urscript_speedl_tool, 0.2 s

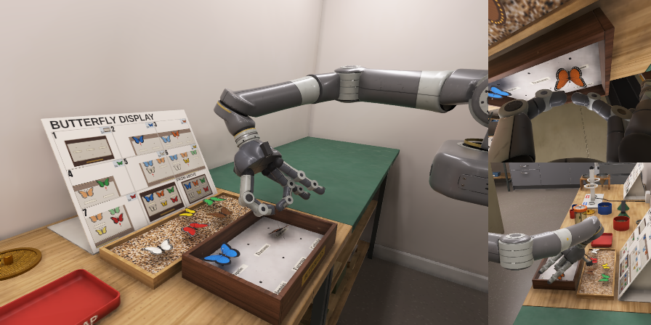R 91 283 624, 41 81 -43, 83 -12 55, 7, tips 0 -17 158, 30 124 158, 0 13 159, -30 122 160. Base. Camera 1156, 1 26 97, 100 -5 0

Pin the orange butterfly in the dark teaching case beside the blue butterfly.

speedl(in_tool([0.032, 0.001, 0.035, 0.07, 0.04, -0.01]), a=5)
rq_move(242)
set_thumb([0.000, 0.000, 0.000])
set_index([0.000, 0.000, 0.000])
set_middle([0.000, 0.000, 0.000])
set_ring([0.000, 0.000, 0.000])
set_base([0.000, 0.000, 0.00])
